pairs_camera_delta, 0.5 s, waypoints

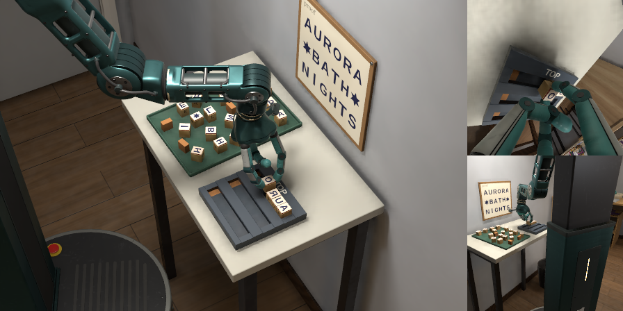R 69 44 1703, 24 89 38, 41 26 -87, 32, tips 0 30 106, 20 11 158, -18 10 157. Base. Camera 1357, -2 -67 -74

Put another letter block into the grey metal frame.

position x=+0 y=+4 z=+5 rotation rx=+0.0 ry=-0.2 rz=-0.4 grip=-15 thumb thumb_x=+0 thumb_y=+0 thumb_z=+0 index index_x=-12 index_y=-7 index_z=-5 middle middle_x=+12 middle_y=-6 middle_z=-5 | base forward=+0 left=+0 turn_left=+0.0
